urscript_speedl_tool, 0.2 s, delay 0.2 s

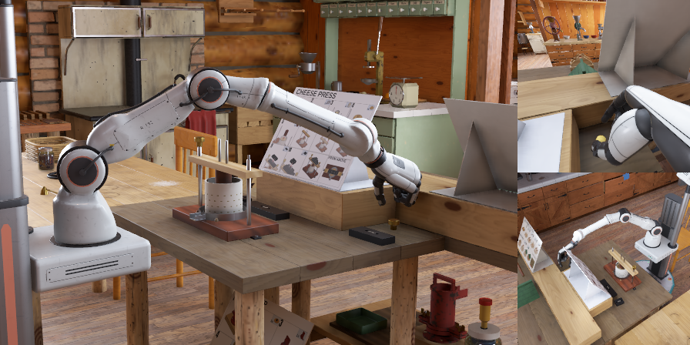R 386 479 2131, -1 83 56, 100 1 1, 27, tips 21 33 177, 21 101 178, 9 61 105, -14 57 94, -30 56 84. Base. Camera 567, 0 18 98, 100 0 0

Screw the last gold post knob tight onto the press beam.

speedl(in_tool([-0.041, 0.001, 0.064, 0.00, 0.00, 0.00]), a=5)
rq_move(203)
set_thumb([0.000, 0.000, 0.000])
set_index([0.000, 0.000, 0.000])
set_middle([0.000, 0.000, 0.000])
set_ring([0.000, 0.000, 0.000])
set_little([0.000, 0.000, 0.000])
set_base([0.000, 0.000, 0.00])
